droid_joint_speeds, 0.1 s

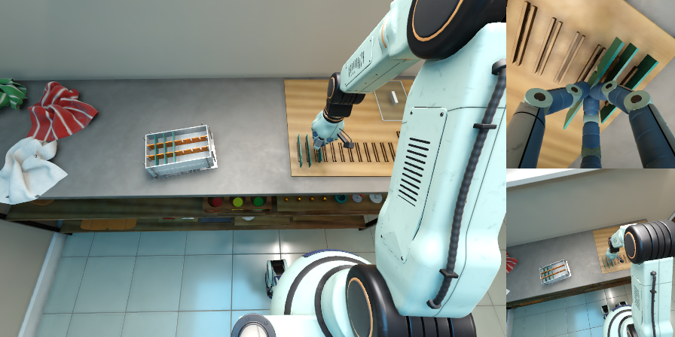R joints 3 35 114 1 26 -93, 443 -22 70, 0 0 -100, 2 100 0, 0, tips 0 -9 146, 5 4 145, -5 4 145. Torso joints 308. Base. Camera 32 209 739, 43 -1 -90, -1 -100 0

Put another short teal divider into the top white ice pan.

[-0.35, -0.34, 0.02, -0.07, 0.31, 0.33, 0.75, 0.000, 0.000, 0.000, 0.000, 0.000, 0.000, 0.000, 0.000, 0.000, 0.000, 0.000, 0.000, 0.00]
